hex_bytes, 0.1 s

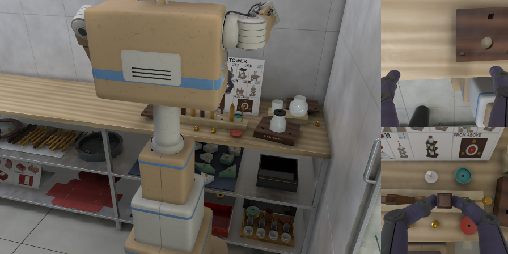R 156 639 1490, 14 87 48, 96 0 -29, 13, tips 0 -16 145, 0 14 146. L -283 656 1591, 0 100 0, 97 0 -26, 126, tips 0 75 146, 0 -74 147. Base. Camera 838, 0 49 87, 100 0 0

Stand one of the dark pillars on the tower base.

88780A7187DF80680CFF3800800800800800800800800800800800800000800800800800800800800800800
